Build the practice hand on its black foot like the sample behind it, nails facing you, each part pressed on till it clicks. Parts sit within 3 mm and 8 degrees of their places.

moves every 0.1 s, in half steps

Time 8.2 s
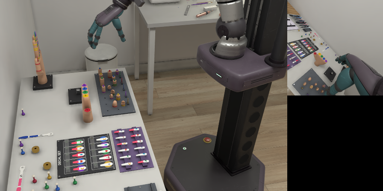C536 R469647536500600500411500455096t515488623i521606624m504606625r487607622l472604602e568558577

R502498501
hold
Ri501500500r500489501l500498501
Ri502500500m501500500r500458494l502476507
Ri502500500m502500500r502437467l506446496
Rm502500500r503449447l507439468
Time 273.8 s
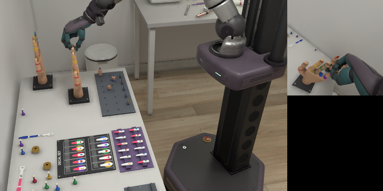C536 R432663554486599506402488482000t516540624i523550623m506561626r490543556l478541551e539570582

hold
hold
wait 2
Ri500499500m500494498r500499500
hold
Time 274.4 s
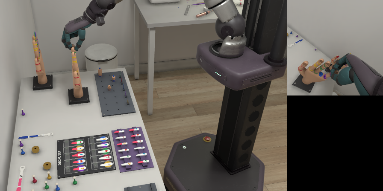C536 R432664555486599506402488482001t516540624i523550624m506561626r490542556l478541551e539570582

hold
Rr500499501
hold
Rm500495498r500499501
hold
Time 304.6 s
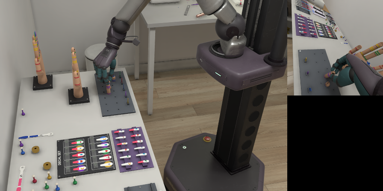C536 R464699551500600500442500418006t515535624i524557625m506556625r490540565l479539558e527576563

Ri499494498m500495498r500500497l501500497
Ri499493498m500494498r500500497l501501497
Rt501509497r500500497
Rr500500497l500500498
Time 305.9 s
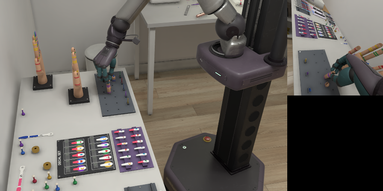C536 R464697551500600500442500418005t515536624i524557625m506556625r490541556l478542551e528575563

R502466501r500502499
R500452500500502500500
R492436501500506500500
R483422503500514500500
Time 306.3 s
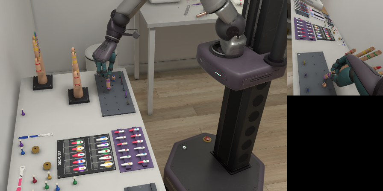C536 R464690551500600500441500419005t515536624i524557625m506556625r490543556l478542551e532572562

R465416507500524500500
R450416508500536500500
R434422509500544500500
R428428509499550502500
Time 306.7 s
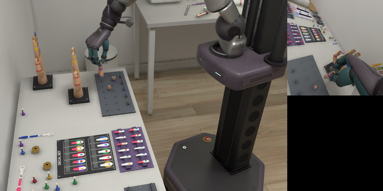C536 R456676552500600500427500431005t515536624i524557625m506556625r490543556l478542551e538568557

R426430510499552502500
R424432511500552503500
R426434510500552503500
R430440511500550500500e494512458
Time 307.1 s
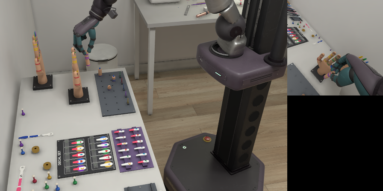C536 R442664554499600500410499457005t515536624i524557625m506556625r490543556l478542551e539568550

R437452508500546500500
R447468508499538502500
R464492505499526502500
R482510504499516502500
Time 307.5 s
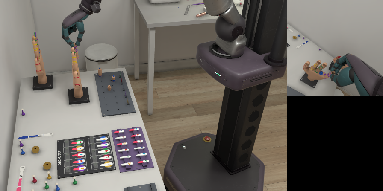C536 R432658555499600499402499479005t515536624i524557625m506556625r490543556l478542551e537571544

R493514502
hold
hold
hold
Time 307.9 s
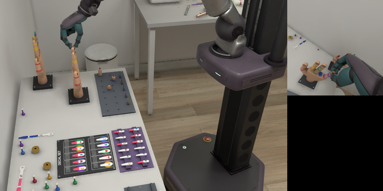C536 R431660555499600499402499483005t515536624i524557625m506556625r490543556l478542551e536572543

hold
Rr499499501
hold
hold
Rr500499500
hold
Rr500499500
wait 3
R497500500
R492502501
R493506502
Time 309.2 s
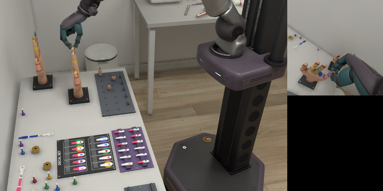C536 R431660555499600499402499482005t515536624i524557625m506556625r490541557l478542551e535572543

R496508502
R502510501
R503510500
hold
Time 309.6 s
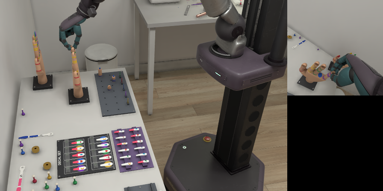C536 R430662555498600499402498483005t515536624i524557625m506556625r490541557l478542551e534573543

hold
hold
R506510502501500506500t500507499i499496499m500497499r501499509l501498508
R513516502500500510500t501515495i498492497m499493497r500500506l501498506
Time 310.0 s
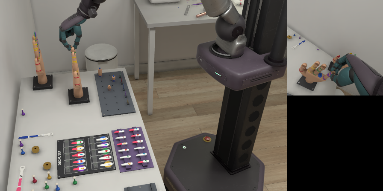C536 R430662555496600499402496483005t515536624i524557625m506556625r490540561l479540555e535573543

R515522503500500510500t502522492i497489496m499489495r500501502l500499502
R513528502t503522491r500500497l500500498
R509530502r500500497
R506530502r500501497l501501498
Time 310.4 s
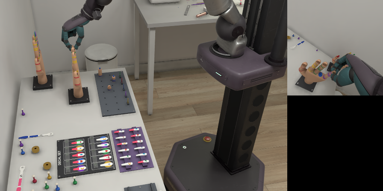C536 R431663556492600499402492483004t515538624i523557625m506555625r490540560l478540555e536571545

R504530501
hold
Rt503520492r500501498l500501498
hold
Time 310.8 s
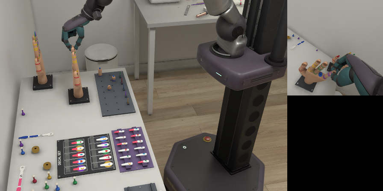C536 R431663556492600499402491483003t515538623i524558626m506555625r490542557l479541552e536571546

hold
R504532501t503522490i498486494m499489494r500501499l500500499
R504536501t503523490
Ri497485494
